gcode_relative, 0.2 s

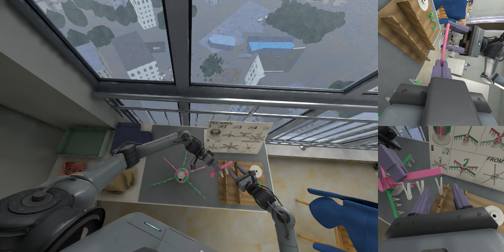R 362 -213 214, 47 53 -71, 75 -66 0, 52. L 333 -114 230, -24 -88 -41, -31 -33 89, 5. Base. Head 22 67. Camera 214 22 1008, 36 15 -92, 37 -93 0

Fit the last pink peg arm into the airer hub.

T1 G91 G1 X-0.5 Y-1.0 Z0.9
T2 G91 G1 X0.0 Y0.0 Z0.0 A0.0 B0.0 C0.0 S0.0
